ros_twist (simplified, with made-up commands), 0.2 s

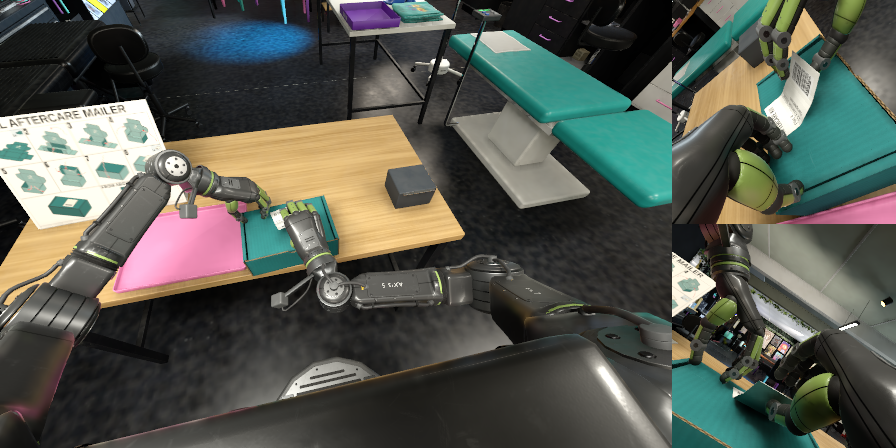R 475 26 933, 79 22 -57, 55 14 82, 24, tips 15 28 124, 21 66 125, 4 66 125, -12 67 122, -27 69 109. L 534 121 899, 2 -4 -100, -17 99 -4, 34, tips 15 -23 125, 21 -71 125, 4 -72 126, -13 -72 122, -27 -74 109. Base. Head -11 54. Camera 94 -14 1430, 57 -11 -81, -20 -98 0

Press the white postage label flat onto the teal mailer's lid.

right_twist: {linear: {x: 0.000, y: 0.000, z: 0.000}, angular: {x: 0.00, y: 0.00, z: 0.00}}
right_gripper: {position: 0.023}
right_thumb: {thumb_x: 0.000, thumb_y: 0.005, thumb_z: 0.000}
right_index: {index_x: 0.000, index_y: 0.000, index_z: 0.000}
right_middle: {middle_x: 0.000, middle_y: 0.000, middle_z: 0.000}
right_ring: {ring_x: 0.000, ring_y: -0.010, ring_z: 0.000}
right_little: {little_x: 0.000, little_y: -0.006, little_z: 0.000}
left_twist: {linear: {x: 0.000, y: 0.002, z: 0.000}, angular: {x: 0.00, y: 0.00, z: 0.00}}
left_gripper: {position: 0.035}
left_thumb: {thumb_x: 0.000, thumb_y: 0.000, thumb_z: 0.000}
left_index: {index_x: 0.000, index_y: 0.000, index_z: 0.000}
left_middle: {middle_x: 0.000, middle_y: 0.000, middle_z: 0.000}
left_ring: {ring_x: 0.000, ring_y: 0.000, ring_z: 0.000}
left_little: {little_x: 0.000, little_y: 0.000, little_z: 0.000}
cmd_vel: {linear: {x: 0.000, y: 0.000}, angular: {z: 0.00}}
head: {pan: 0.00, tilt: 0.00}
